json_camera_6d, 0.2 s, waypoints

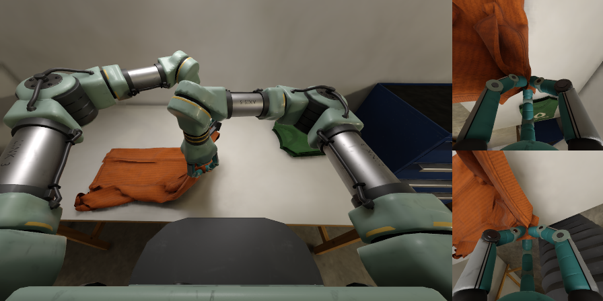R -76 58 485, -5 61 79, 50 70 -51, 5, tips 0 -12 145, 8 3 142, -10 5 143. L -77 -108 638, 19 51 84, -49 -69 53, 3, tips 0 10 144, 8 -4 143, -7 -4 143. Base. Head 0 48. Camera 1387, 0 -67 -75
{"right": {"position": [-0.076, 0.058, 0.485], "rotation": [0.863, -0.373, 0.342, 0.503, 0.699, -0.509], "gripper": 0.005, "thumb": [0.000, -0.012, 0.145], "index": [0.008, 0.003, 0.142], "middle": [-0.010, 0.005, 0.143]}, "left": {"position": [-0.077, -0.108, 0.638], "rotation": [-0.851, 0.511, -0.122, -0.490, -0.689, 0.534], "gripper": 0.003, "thumb": [0.000, 0.010, 0.144], "index": [0.008, -0.004, 0.143], "middle": [-0.007, -0.004, 0.143]}, "base": [0.000, 0.000, 0.000], "head": [0.001, 0.836]}

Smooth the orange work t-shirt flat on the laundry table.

{"right": {"position": [-0.054, 0.074, 0.502], "rotation": [0.863, -0.370, 0.344, 0.502, 0.695, -0.515], "gripper": 0.007, "thumb": [0.000, 0.006, 0.133], "index": [-0.012, -0.007, 0.128], "middle": [0.013, -0.007, 0.127]}, "left": {"position": [-0.055, -0.093, 0.655], "rotation": [-0.851, 0.508, -0.134, -0.494, -0.685, 0.536], "gripper": 0.010, "thumb": [0.000, -0.007, 0.134], "index": [-0.014, 0.007, 0.127], "middle": [0.014, 0.008, 0.127]}, "base": [0.000, 0.000, 0.000], "head": [-0.001, 0.836]}
